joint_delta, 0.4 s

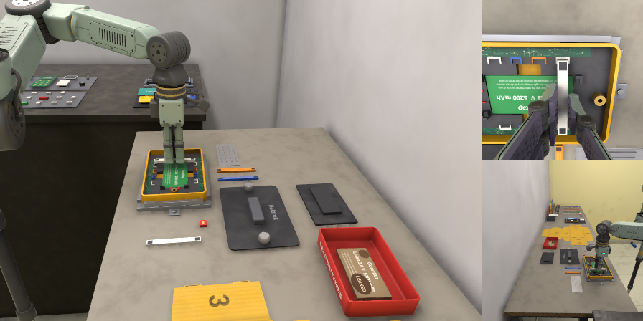R joints -96 108 83 131 72 84 -35, 536 164 50, 0 0 -100, 0 100 0, 11. Torso joints 615. Base. Camera 566 -630 459, 14 87 -47, 99 -14 3

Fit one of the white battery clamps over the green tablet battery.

R501498505501505497500489 B500500500
